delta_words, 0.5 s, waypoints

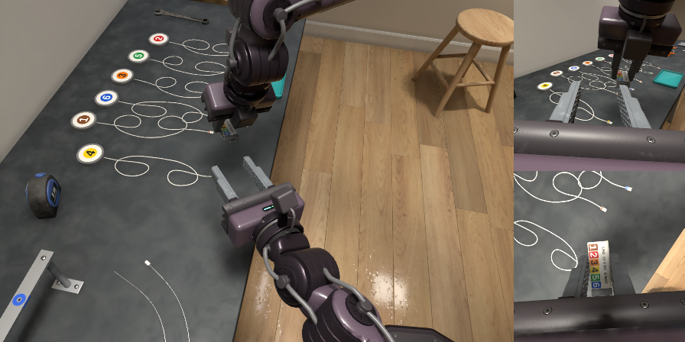R -39 528 520, -26 92 30, 91 13 40, 24. L -20 493 383, -48 8 87, 87 11 47, 45. Camera 649, 3 79 61, 100 -4 0

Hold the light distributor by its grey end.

R left 20 up 21 near 48 tipnear 2 ccw 10 tipleft 2 close 24 L left 14 down 23 away 48 tipnear 1 ccw 4 tipleft 4
